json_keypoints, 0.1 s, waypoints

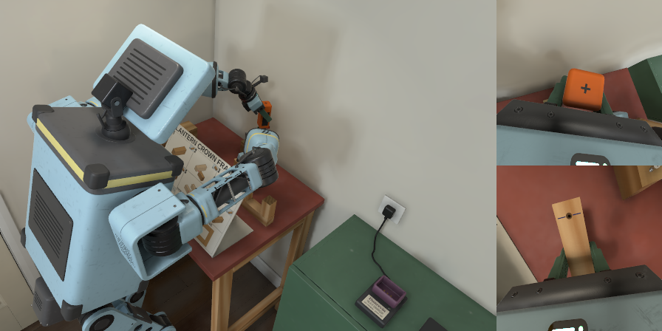R 597 13 59, 5 25 -97, 98 -20 0, 37. L 740 74 247, 57 -30 -77, -46 -89 0, 42. Base. Camera -239 -782 1072, 55 52 -65, 73 -67 8
{"right": {"points": [591.2, -16.9, 174.6, 568.8, 18.8, 58.6, 625.1, 7.3, 58.4]}, "left": {"points": [672.2, 109.4, 338.6, 726.1, 46.2, 246.7, 754.7, 100.9, 246.6]}, "base": [0.0, 0.0, 0.000]}

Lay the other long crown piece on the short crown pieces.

{"right": {"points": [574.8, -81.2, 251.6, 553.9, -48.3, 135.7, 601.1, -53.5, 135.4]}, "left": {"points": [670.8, 108.7, 339.1, 727.8, 50.3, 247.3, 751.5, 96.4, 247.4]}, "base": [-0.6, 0.2, 0.000]}
